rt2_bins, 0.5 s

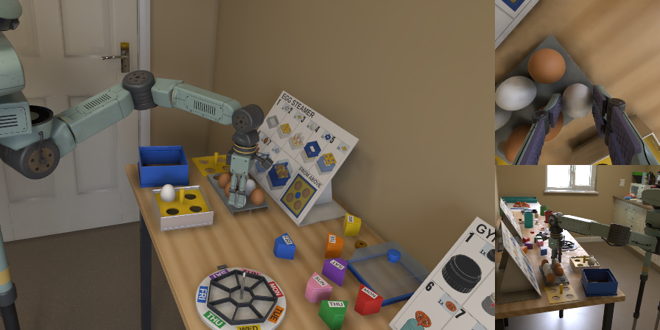R 734 -240 48, -1 0 -100, -77 -64 1, 42. Base. Camera 78 -1104 716, 55 70 -46, 82 -57 11

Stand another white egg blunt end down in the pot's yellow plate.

0 128 128 164 128 128 128 171 128 128 128
